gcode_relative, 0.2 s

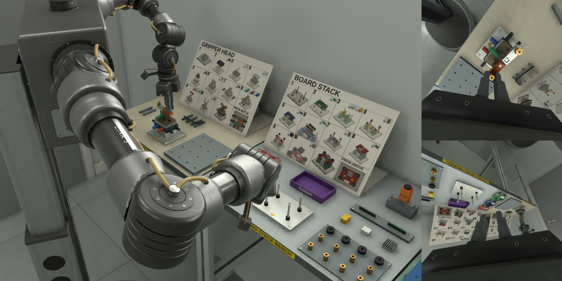R 399 -311 1107, 19 68 -71, -97 26 -1, 21. L 344 358 1002, 1 0 -100, 58 82 1, 11. Base. Camera 97 -1057 1774, 23 81 -54, 96 -29 -1

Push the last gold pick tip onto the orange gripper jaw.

T2 G91 G1 X0.0 Y0.0 Z-3.5 A0.0 B0.0 C0.0 S0.5
